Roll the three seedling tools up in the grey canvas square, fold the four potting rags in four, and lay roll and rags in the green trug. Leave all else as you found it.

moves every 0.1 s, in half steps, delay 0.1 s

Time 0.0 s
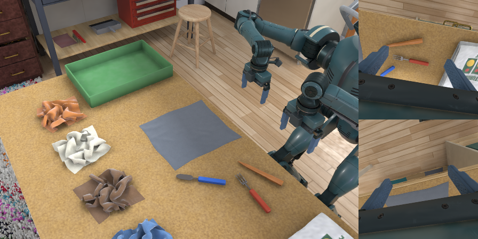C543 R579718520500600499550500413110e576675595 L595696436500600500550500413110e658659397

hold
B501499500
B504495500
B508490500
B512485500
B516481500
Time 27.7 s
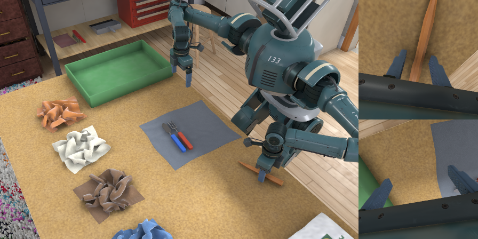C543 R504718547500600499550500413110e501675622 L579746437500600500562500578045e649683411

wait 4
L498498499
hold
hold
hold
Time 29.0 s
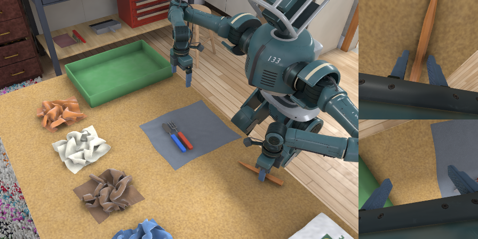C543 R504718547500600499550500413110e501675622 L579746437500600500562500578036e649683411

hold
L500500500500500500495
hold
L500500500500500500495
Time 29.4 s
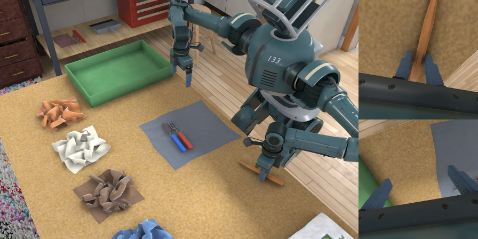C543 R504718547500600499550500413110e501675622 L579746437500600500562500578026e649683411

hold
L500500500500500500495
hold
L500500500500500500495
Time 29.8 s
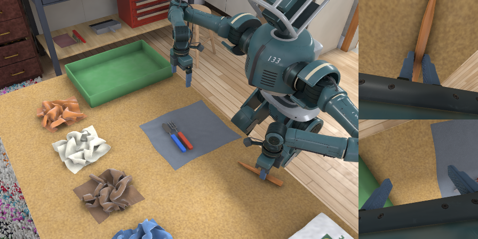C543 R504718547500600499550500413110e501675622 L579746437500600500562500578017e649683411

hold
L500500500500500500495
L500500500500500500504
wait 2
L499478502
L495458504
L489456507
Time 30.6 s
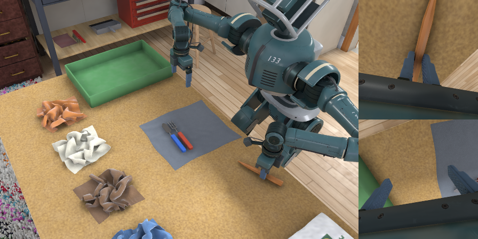C543 R504718547500600499550500413110e501675622 L578744437500600500562500578016e649682411

Re500502500 L481464510500504500500e474482492
L468472519500508500500
L454476527500510500500
L439480537501510498500
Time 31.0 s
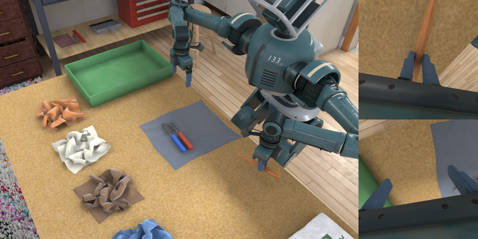C543 R504718547499600499550500413110e501675622 L573735440500600500565500576016e640678409

L428482544500510500500
L420484551500512500500
L414486552500512500500e389478508
L412490553500512500500e388478518
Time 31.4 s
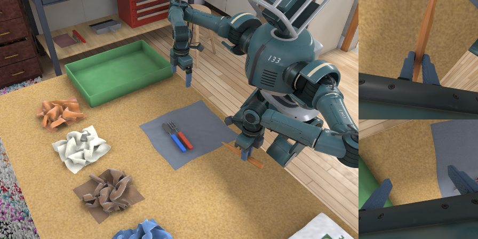C543 R504718547499600499550500413110e501675622 L557731450501600500571500570016e616674408

L412492553499512502500
L417496551501510503500
L418500550501510503500
L415502550500510500500
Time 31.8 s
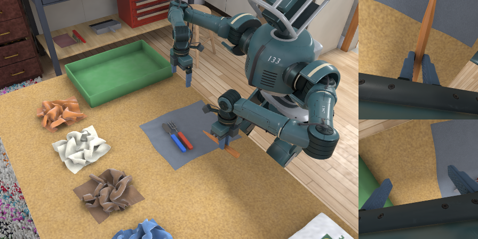C543 R504718547500600499550500413110e501675622 L538730462500600500577500564016e594672415

L410504552500510500500
L406506554499510502500
L407508553501510503500
L415510548501510503500e428500565
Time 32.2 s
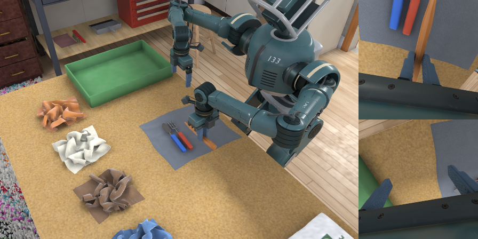C543 R504718547499600499550500413110e501675622 L521731473501600500581499559016e579673424

L426512540499510502500e443502559
L443510531499510502500
L460514521499510502500
L478514510501506503500
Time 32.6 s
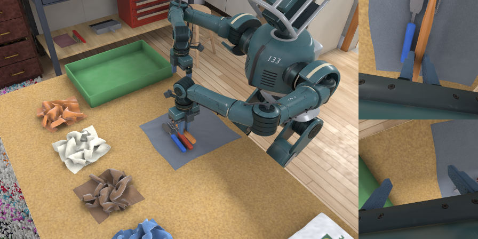C543 R504719547500600499550500413110e501675622 L504734483501600500586500552016e564675439

L491518504
L497522501500500500500
L500524500
L500526500
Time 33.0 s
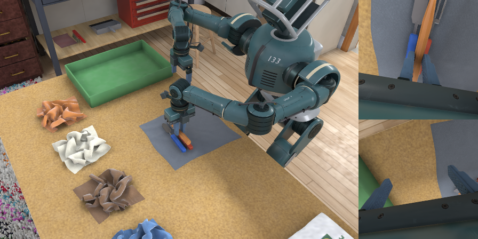C543 R504718547500600499550500413110e501675622 L502738484500600500587500550016e563677440

L500526500
L500518500
hold
hold
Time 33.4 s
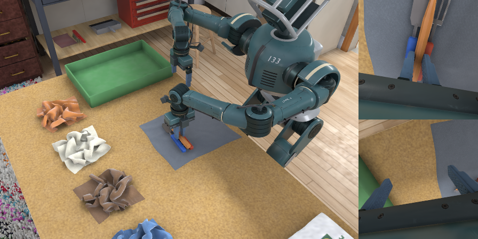C543 R504718547500600499550500413110e501675622 L502743484500600500587500550016e563679440

hold
L500500500500500500515
hold
hold
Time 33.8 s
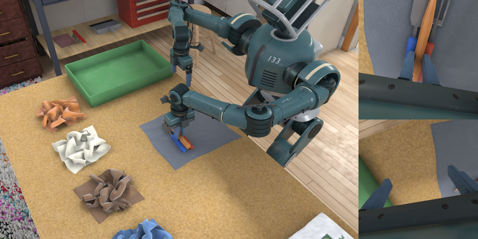C543 R504718547500600499550500413110e501675622 L502743484500600500587500550017e563679440

hold
hold
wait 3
R492500491500514500460 L498484499
R482502480500530500460 L498470499
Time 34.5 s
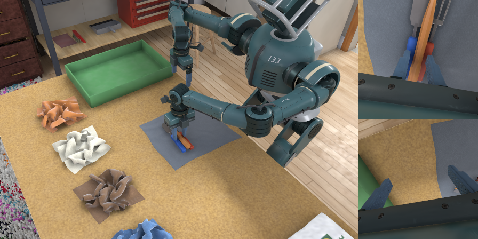C543 R504718547500600499550500413110e501675622 L502743484500600500587500550031e563679440

R478504474500534500460 L499466497
R478504474500534500460 L501470498
R478504474500534500460e489490471 L499474497
R477504473500534500460 L500480496
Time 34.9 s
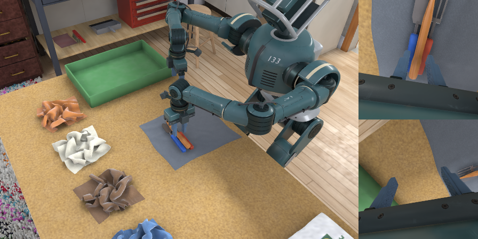C543 R499719541500600499525500403077e498674615 L502735484500600500587500550031e563675440

R475504472500534500460 L501488491
R473506471500534500500 L500494488
R473506471502534501500 L498496483
R472508468502534501500 L499496478
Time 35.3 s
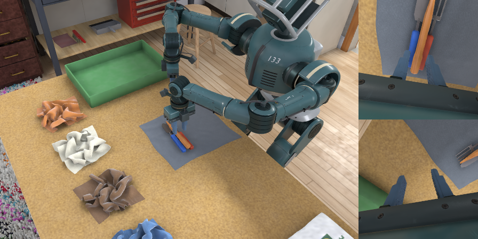C543 R494720535500600500499500400041e496674609 L502733481500600500587500550031e564674439

R472512465500534500500 L498498471
R472514465500534500500 L499498465
R471512467499534502500 L500498461
R469514466499534502500 L498498460
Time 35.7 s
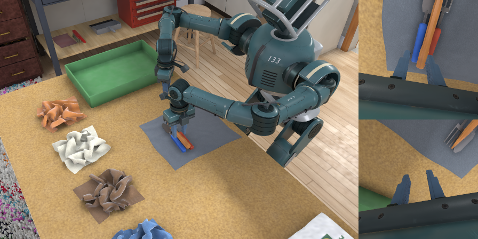C543 R487723527500600501473501404032e493675601 L501732475500600500586500550031e567674435

R470516464500534500500 L497500461
R470518464500534500500 L497500461
R468520463499534502500 L497500461
R467522465499534502500 L498502464
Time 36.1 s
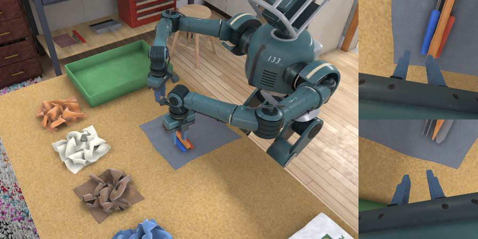C543 R482726521501600500452501412032e492676595 L501732467500600500587500550031e569675433

R467526465499534502500 L496510467
R466530462499534502500 L496516467
R466536462500534500500e498510455 L496524467
R466542462500534500500e500510452 L496530467
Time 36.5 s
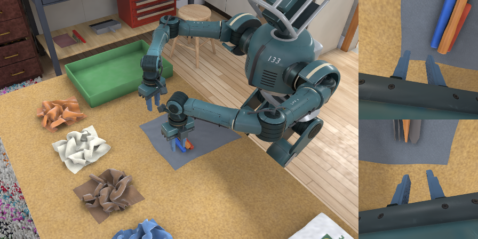C543 R473732512500600500428500430032e491678583 L500735459500600500587500550031e570676431

R465546461499534502500 L495536469
R467542465499530502500 L495536472e502514497
R480526479500518500500 L497520482
hold
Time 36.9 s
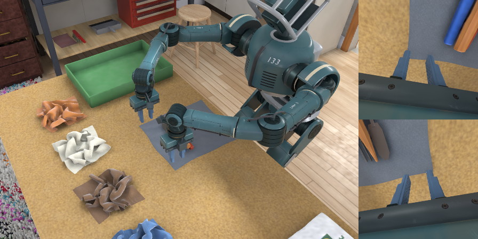C543 R466742504500600500414500449032e492681574 L499742452500600500587500550031e571680430

hold
R500498500499500502500
hold
hold
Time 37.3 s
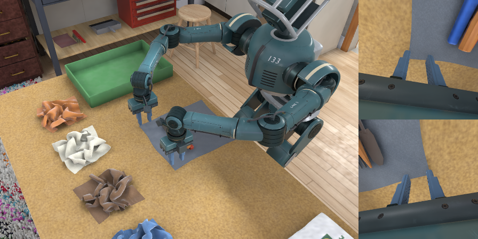C543 R466742503500600500413500450032e492681574 L499742452500600500587500550031e571680430

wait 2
R500508500 L500506500
R498514499 L500514500
R498518499 L500518500
R498516499 L500516500
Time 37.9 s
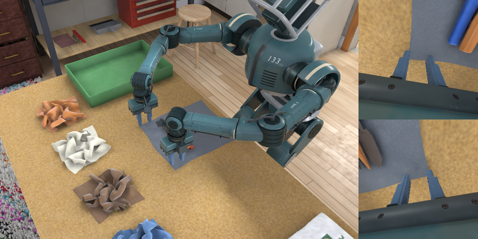C543 R466744503500600500413500450032e492683574 L499744452500600500587500550031e571681430

R498516499 L500516500
R499514497 L500514500
R501510498 L500510500
hold
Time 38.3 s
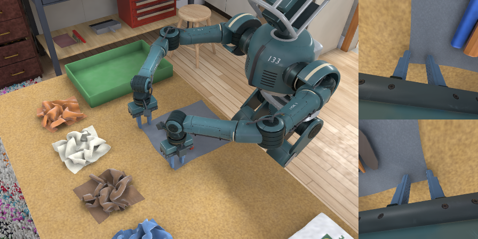C543 R466747503500600500413500450032e492684573 L499747452500600500587500550031e571682430

hold
hold
L500502500
L500504500
hold
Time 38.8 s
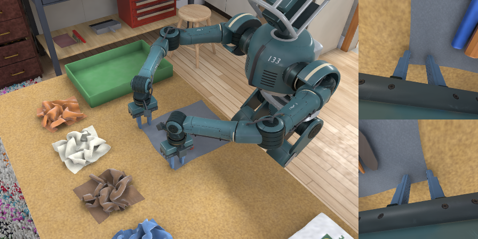C543 R466747503500600500413500450032e492684573 L499748452500600500587500550031e571683430

hold
R502502501500500500497 L502502501500500500497
R503502502
R503502502501500498497 L502502501500500500497
R503502502 L503502502
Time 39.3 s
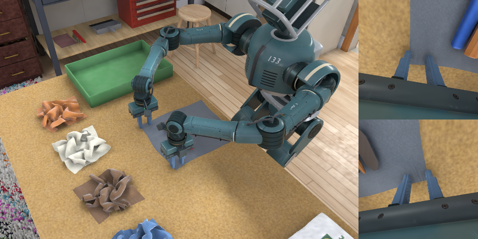C543 R466747503500600500413500450027e492684574 L499748452500600500587500550026e571682430

R503504502500500500497 L504502500500500500497
L504502500
R503502502500500500497 L502502501500500500497
R505502503 L502502501
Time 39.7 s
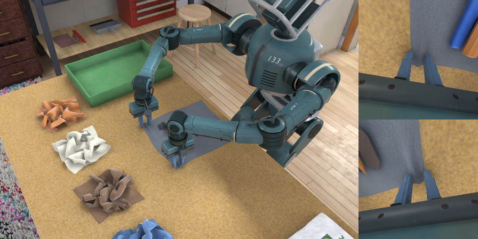C543 R466747504499600500413499450021e492684574 L500748452500600500587500550020e571682430

R503504502501500498497 L502502501500500500497
hold
R500502500500500500497 L500502500501500498497
hold
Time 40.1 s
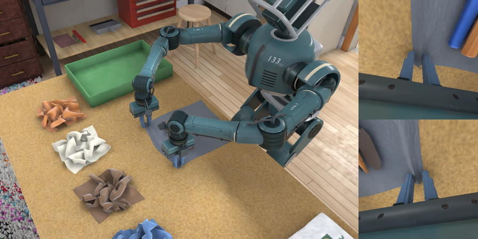C543 R467747504500600500413500450015e492684575 L500748453500600500587500550014e572682430

R500504500500500500497 L500502500500500500497
hold
R500502500500500500497 L500502500500500500497
hold
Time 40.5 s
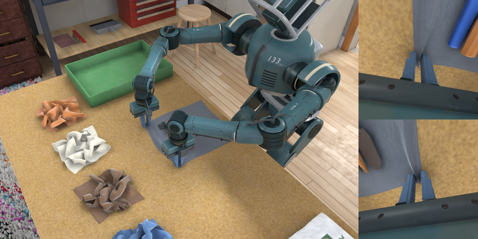C543 R467747504500600500414500450010e492684575 L500748453500600500587500550008e572682430

R500504500500500500497 L498502499500500500497
hold
R498502499501500498497
hold
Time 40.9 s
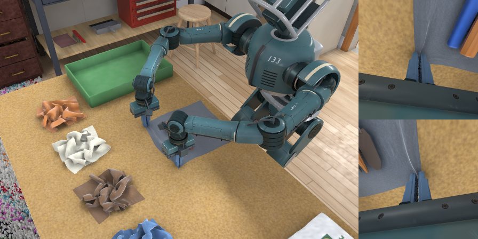C543 R467747504500600500414500450002e492684574 L500748453500600500587500550002e572682430

L498502499500500500497
hold
R500500500499500502500 L500500500499500502500
R502488501496500507505 L501492498497500505505
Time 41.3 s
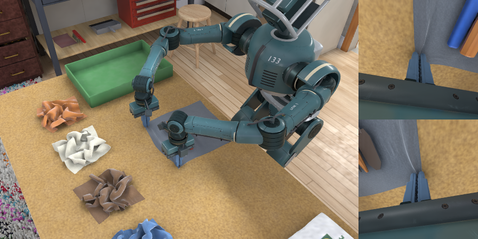C543 R467747504500600500414500450002e492684575 L500748453500600500587500550002e572682430

R503476502493502512500 L503482499494500510500
R507468504492500514500 L505474503492500514500
R509470508493500512500 L507474504492500514500
R510474506493500512500 L507480504493500512500
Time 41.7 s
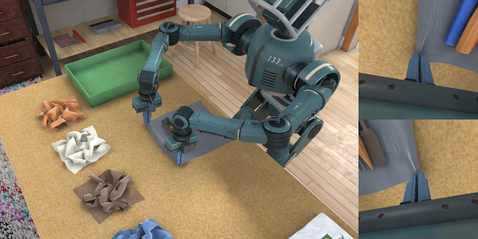C543 R468742505492600495414490450003e491681579 L501743453492600495586510550002e574680427

R512478507492500514500 L509482505492500514500
R514480508491500516500 L512482507491500516500
R516482512490500517500 L514484508490500517500
R518484513489500519500 L514484508490500517500
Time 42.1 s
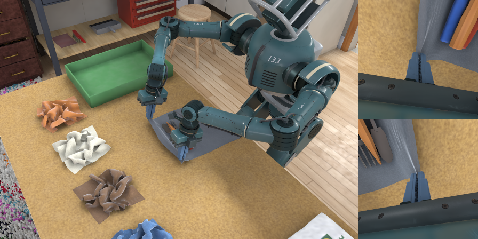C543 R471737506481597489416478451003e491678586 L503739454481597489584522549002e579677424

R520484514489500519500 L518486508489500519500
R521488515490500517500 L520488509489500519500
R521492515489500519500 L520492509489500519500
R520496514491500520500 L518496508490500517500
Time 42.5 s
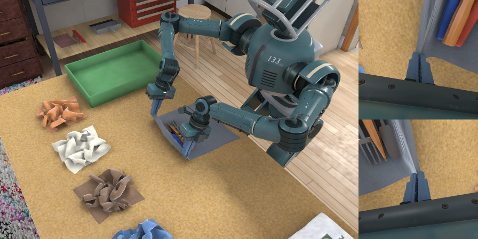C543 R476734509467592481420462454003e492677594 L507736456467592481580538546002e584674421

R520500514491500520500 L517500510489500519500
R521504515489500519500 L518502508487500518500
R521506515489500519500 L520502509487500518500
R521506515489502519500 L520502509489500519500
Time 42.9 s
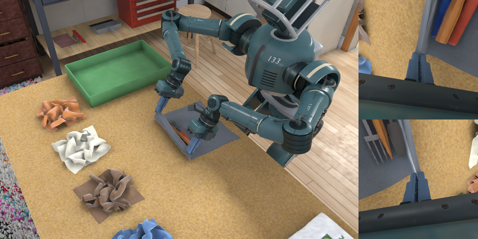C543 R481734513453584472428445458003e493679601 L511736459452584473573555541002e587675418

R521506515489502519500 L520506509489500519500
R520508514492500518500 L518506508488498516500
R518512513493500517500 L517506507489498515500e494502503
R518514513491500516500 L517510507492500514500
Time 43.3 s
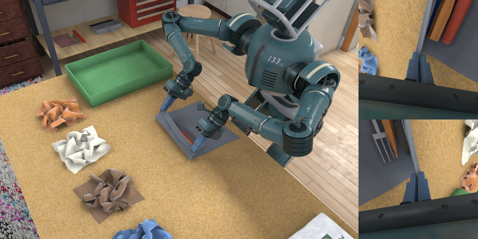C543 R486736515442574466436433463003e494682604 L515737461442574466564567537002e587676418

R520516514492500514500 L517512507492500514500
R518518513494500515500 L515514506490500513500
R515520511495502513500 L513514505491500511500
R509512508496502507500 L508508502495500509500
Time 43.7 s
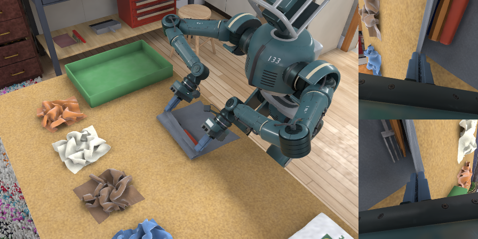C543 R490739517435566462443425467003e494686605 L518739463435566463558575533002e586679418

R502504504
R499502502502500501500
hold
hold
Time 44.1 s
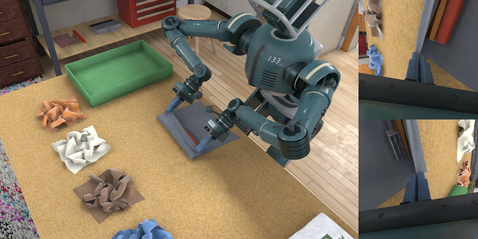C543 R491740518434564461444423468003e494688605 L519740463433564463555577532002e586680419

hold
hold
hold
hold
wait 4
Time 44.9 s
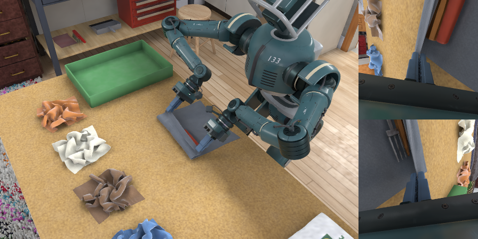C543 R491740518434564461444423468003e494688605 L519740463433564463555577532002e586680419

hold
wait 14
R508502507504500493500 L511502504502498492500
R520504514508500486500 L523504511506498485500
R525506517511502485500 L526506515508500482500
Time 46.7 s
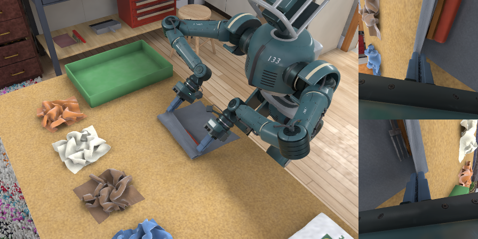C543 R493740519437568463441427466003e494687606 L521740464436568464559573534002e586680419

R523508516511502485500 L525508512508500482500
R523512516512500484500 L525512512510500483500
R521512515510500483500 L522512513509500484500
R513508510 L515510506504498489500
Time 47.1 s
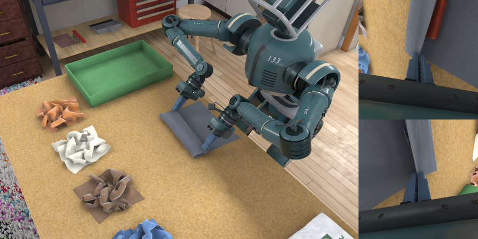C543 R497742522444576468434436462003e494686606 L526742467444577469566564538002e587680418

L506504501
R499502502503500499500
R499502502
R499502502503500499524 L501502498501500498524
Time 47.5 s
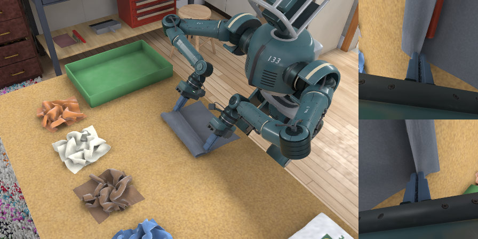C543 R499743523447578469432438461003e494686606 L527743468446579469568562539002e587680418

hold
L500500500
R499500497500500500500
hold
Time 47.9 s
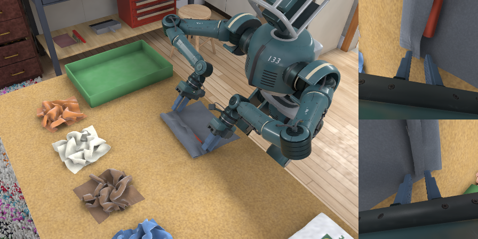C543 R498743523447579469432439460027e494686606 L527743468447579469568561540026e587680418

R500500500
hold
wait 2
R508472498507500488533 L510474503506500490504
R516446496514500476500 L518450508513500478500
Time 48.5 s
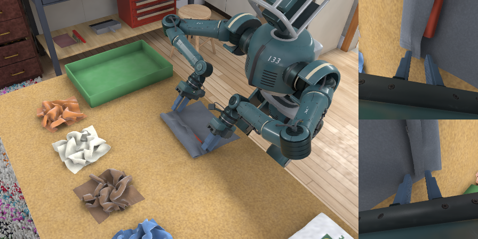C543 R498743523447579469432438460027e494686606 L527743468447579469568561540026e587680418

R521450484515500474500 L526456515516500472500
R518472469515500474500e490468453 L530478520517500471500
R517484450515500474500 L537490524517500471500
R520490438515500474500 L543494530516500472500
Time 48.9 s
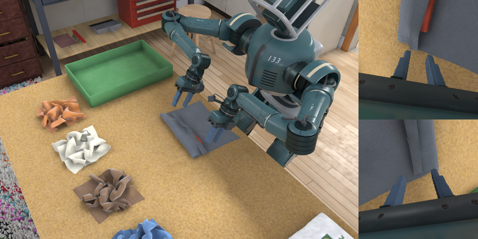C543 R502734519462590478422457455054e493678600 L532735471463591479578542545030e589673417

R520494433515500474500 L547496534516500472500
R519494432515500474500 L549498535516500472500e494496506
R519502439512500475500 L552504537515500474500e495496504
R518508448511500477500 L554510538513500478500
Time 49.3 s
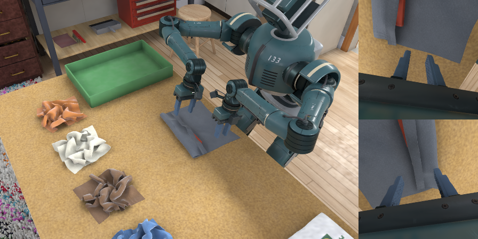C543 R506732505481598490416478451060e491677582 L542734478483598490585519549030e589672417

R516516456513500478500 L558522543512500479500
R516522461512500479500 L558528540510500483500
R511516477507500488500 L536520526506500490500
hold
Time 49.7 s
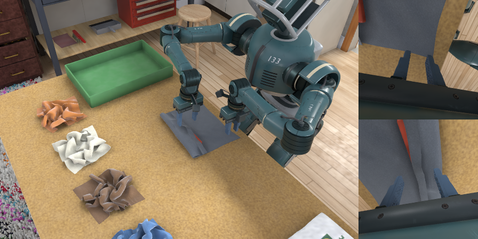C543 R510735495498600499413498450060e493680568 L555738487498600499587502550030e587675418

L502500501
L500500500
hold
hold
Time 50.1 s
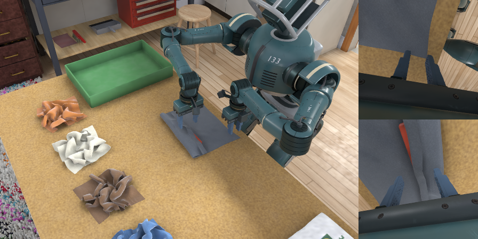C543 R511736494500600500413500450060e493680567 L556739488500600500587500550030e587676419

R497500501
L499502502
R497500501
hold
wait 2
